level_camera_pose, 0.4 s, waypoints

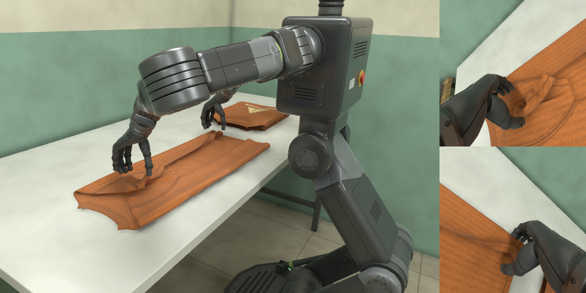R -9 421 1275, 12 99 -8, -82 14 55, 68, tips 15 5 124, 21 88 125, 4 88 125, -13 89 122, -27 91 109. L -220 421 865, 12 99 -7, 82 -14 -55, 68, tips 15 -5 124, 21 -88 125, 4 -88 125, -13 -89 122, -28 -91 109. Base. Camera 481, 1 37 93, 100 -3 0
R498605569512599492418514555068t500500500i500500500m500500500r500500500l500500500 L445605466512599493582486445068t500500500i500500500m500500500r500500500l500500500 B500500500

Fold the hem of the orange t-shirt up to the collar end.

R497605568512599492418514555069t500499500l500501500 L445605466513599492582485445068t500502500i500498500m500498500r500498500l500499500
